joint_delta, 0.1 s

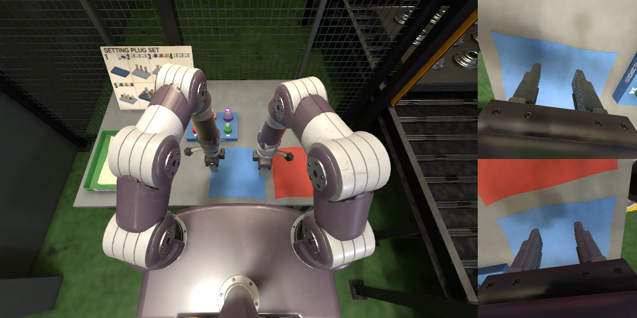R joints -16 33 55 81 -2 10 -70, 380 -100 87, 1 0 -100, -100 5 -1, 51. L joints -15 47 31 96 0 5 -79, 394 100 85, 1 0 -100, 100 -6 1, 50. Torso joints 894. Base. Head 0 63. Camera 6 0 899, 45 0 -89, 0 -100 0

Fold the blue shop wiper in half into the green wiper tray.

R499537500474501491492500 L502527506482503487503500 B500500500
